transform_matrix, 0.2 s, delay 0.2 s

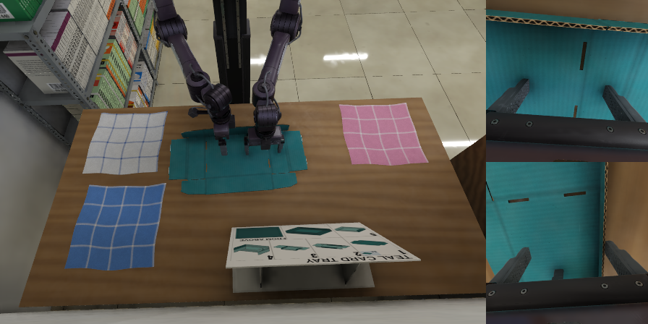R 439 -48 70, 3 0 -100, -100 0 -3, 110. L 465 95 15, 1 0 -100, -1 100 0, 110. Base. Camera 964 12 871, -47 0 -88, 5 100 -2
right matrix: 0.003 -1.000 0.029 0.439 -1.000 -0.003 0.000 -0.048 0.000 -0.029 -1.000 0.070; gripper: 0.110
left matrix: -1.000 -0.011 0.007 0.465 -0.011 1.000 -0.001 0.095 -0.007 -0.001 -1.000 0.015; gripper: 0.110
base: 0.000 0.000 0.000

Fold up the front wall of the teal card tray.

right matrix: 0.003 -0.999 0.033 0.415 -1.000 -0.003 0.000 -0.048 0.001 -0.033 -0.999 0.070
left matrix: -1.000 0.008 -0.004 0.461 0.008 1.000 0.000 0.096 0.004 0.000 -1.000 0.002
